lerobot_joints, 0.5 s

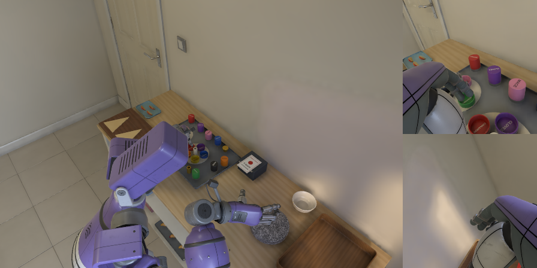R joints 110 52 -47 136 -126 97 -48, 469 -122 516, 60 63 -49, 74 -67 4, 96, tips 15 -12 123, 21 106 124, 4 106 125, -13 107 122. L joints 2 35 40 121 7 -93 82, 322 572 139, 38 8 -92, 11 -99 -4, 79, tips 15 1 124, 24 -91 125, 6 -94 125, -10 -40 66. Torso joints 476. Base. Camera 219 -622 1324, 10 71 -69, 99 -16 -2
{"right_j1.pos": 109.7, "right_j2.pos": 52.4, "right_j3.pos": -46.6, "right_j4.pos": 136.1, "right_j5.pos": -125.6, "right_j6.pos": 96.9, "right_j7.pos": -48.2, "right_grip.pos": 100, "right_thumb_x.pos": 15.0, "right_thumb_y.pos": -12.0, "right_thumb_z.pos": 123.1, "right_index_x.pos": 21.1, "right_index_y.pos": 105.7, "right_index_z.pos": 124.2, "right_middle_x.pos": 4.0, "right_middle_y.pos": 106.3, "right_middle_z.pos": 125.3, "right_ring_x.pos": -12.5, "right_ring_y.pos": 106.7, "right_ring_z.pos": 121.6, "left_j1.pos": 2.3, "left_j2.pos": 34.6, "left_j3.pos": 39.6, "left_j4.pos": 121.3, "left_j5.pos": 7.4, "left_j6.pos": -93.1, "left_j7.pos": 82.3, "left_grip.pos": 82, "left_thumb_x.pos": 15.1, "left_thumb_y.pos": 1.0, "left_thumb_z.pos": 124.4, "left_index_x.pos": 23.6, "left_index_y.pos": -90.9, "left_index_z.pos": 125.4, "left_middle_x.pos": 5.9, "left_middle_y.pos": -94.3, "left_middle_z.pos": 125.3, "left_ring_x.pos": -9.8, "left_ring_y.pos": -40.3, "left_ring_z.pos": 66.3, "t1.pos": 476.2, "forward.pos": 0.0, "left.pos": 0.0, "turn_left.pos": 0.0}

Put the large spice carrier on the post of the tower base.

{"right_j1.pos": 109.7, "right_j2.pos": 52.4, "right_j3.pos": -46.6, "right_j4.pos": 136.1, "right_j5.pos": -125.6, "right_j6.pos": 96.9, "right_j7.pos": -48.2, "right_grip.pos": 100, "right_thumb_x.pos": 14.9, "right_thumb_y.pos": -12.0, "right_thumb_z.pos": 123.1, "right_index_x.pos": 21.1, "right_index_y.pos": 105.6, "right_index_z.pos": 124.2, "right_middle_x.pos": 3.9, "right_middle_y.pos": 106.3, "right_middle_z.pos": 125.3, "right_ring_x.pos": -12.6, "right_ring_y.pos": 106.7, "right_ring_z.pos": 121.6, "left_j1.pos": 2.9, "left_j2.pos": 31.3, "left_j3.pos": 36.3, "left_j4.pos": 115.8, "left_j5.pos": 5.3, "left_j6.pos": -86.4, "left_j7.pos": 83.3, "left_grip.pos": 54, "left_thumb_x.pos": 15.1, "left_thumb_y.pos": -15.9, "left_thumb_z.pos": 124.3, "left_index_x.pos": 23.7, "left_index_y.pos": -79.0, "left_index_z.pos": 125.6, "left_middle_x.pos": 5.8, "left_middle_y.pos": -79.6, "left_middle_z.pos": 125.3, "left_ring_x.pos": -9.8, "left_ring_y.pos": -40.3, "left_ring_z.pos": 66.2, "t1.pos": 476.3, "forward.pos": -0.2, "left.pos": 0.0, "turn_left.pos": 0.0}
